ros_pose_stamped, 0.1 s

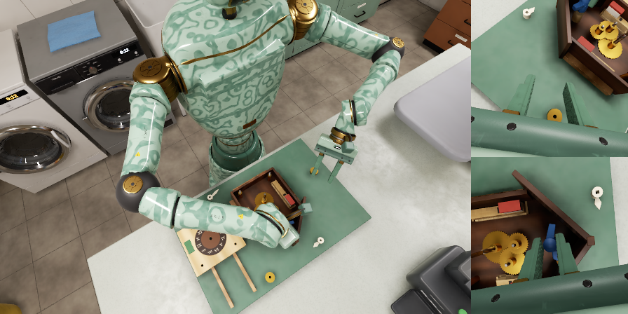R 531 -119 87, -2 38 -93, 100 9 1, 19. L 472 69 96, 32 -56 -76, -86 -50 1, 42. Base. Camera 616 -284 808, -43 19 -88, 52 85 -7
right_pose: {position: {x: 0.5314, y: -0.1189, z: 0.0868}, orientation: {x: -0.662, y: -0.724, z: -0.134, w: 0.139}}
right_gripper: {position: 0.0193}
left_pose: {position: {x: 0.4717, y: 0.0686, z: 0.0961}, orientation: {x: 0.814, y: -0.467, z: 0.297, w: 0.174}}
left_gripper: {position: 0.0418}
base: {forward: 0.0000, left: 0.0000, turn_left: 0.000}

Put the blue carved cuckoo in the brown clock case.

right_pose: {position: {x: 0.5315, y: -0.1186, z: 0.0838}, orientation: {x: -0.662, y: -0.728, z: -0.136, w: 0.118}}
right_gripper: {position: 0.0000}
left_pose: {position: {x: 0.4715, y: 0.0685, z: 0.0963}, orientation: {x: 0.814, y: -0.467, z: 0.297, w: 0.174}}
base: {forward: 0.0002, left: 0.0002, turn_left: 0.000}
